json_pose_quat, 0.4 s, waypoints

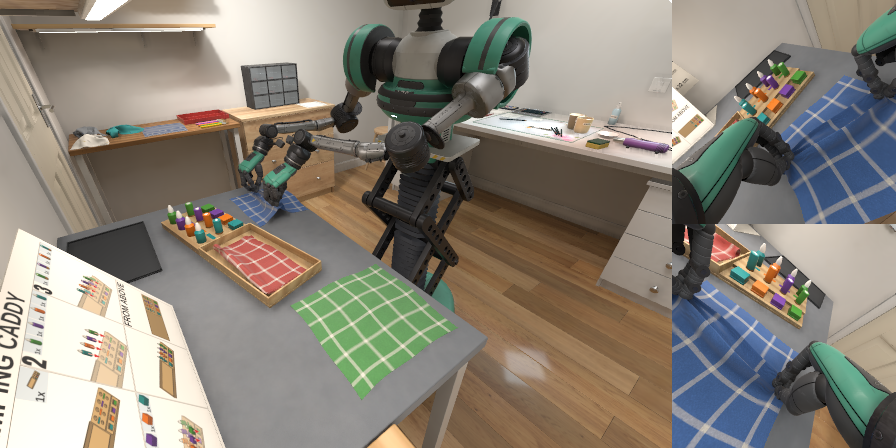R 391 -442 19, 1 5 -100, 100 0 1, 0, tips 15 38 123, 23 46 124, 7 49 123, -10 43 56, -22 42 51. L 414 -250 46, 1 -5 -100, -96 27 -2, 0, tips 15 -48 121, 22 -52 125, 5 -51 123, -10 -43 56, -22 -42 51. Base. Camera 882 557 512, -57 -63 -52, -74 68 -2
{"right": {"position": [0.391, -0.442, 0.019], "rotation": [0.014, -0.707, -0.707, -0.020], "gripper": 0.000, "thumb": [0.015, 0.038, 0.123], "index": [0.023, 0.046, 0.124], "middle": [0.007, 0.049, 0.123], "ring": [-0.010, 0.043, 0.056], "little": [-0.022, 0.042, 0.051]}, "left": {"position": [0.414, -0.250, 0.046], "rotation": [0.013, 0.602, -0.798, 0.023], "gripper": 0.000, "thumb": [0.015, -0.048, 0.121], "index": [0.022, -0.052, 0.125], "middle": [0.005, -0.051, 0.123], "ring": [-0.010, -0.043, 0.056], "little": [-0.022, -0.042, 0.051]}, "base": [0.000, 0.000, 0.000]}

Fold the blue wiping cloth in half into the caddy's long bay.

{"right": {"position": [0.390, -0.442, 0.030], "thumb": [0.019, 0.067, 0.108], "index": [0.018, 0.032, 0.117], "middle": [0.005, 0.038, 0.117], "ring": [-0.011, 0.043, 0.056]}, "left": {"position": [0.414, -0.250, 0.045], "rotation": [0.015, 0.603, -0.798, 0.025], "thumb": [0.019, -0.064, 0.112], "index": [0.020, -0.039, 0.119], "middle": [0.006, -0.042, 0.118], "ring": [-0.010, -0.044, 0.055]}, "base": [0.000, 0.000, -0.001]}
